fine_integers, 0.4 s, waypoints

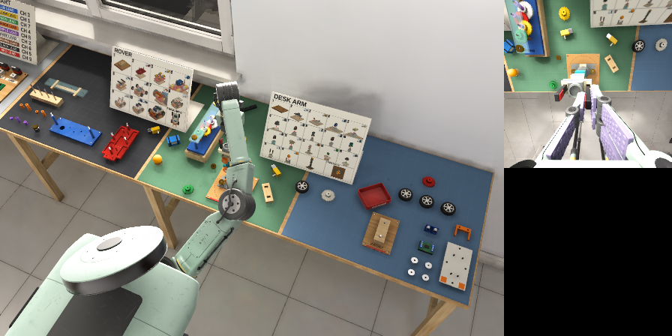R 792 13 340, 0 0 -100, -2 -100 0, 8. Base. Camera -127 -519 1669, 51 26 -82, 41 -91 -3
79160,1336,34028,-31387,248,6,781,0,0,0

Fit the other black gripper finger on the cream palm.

79174,1382,33610,-31380,352,-4,6,13,-2,1
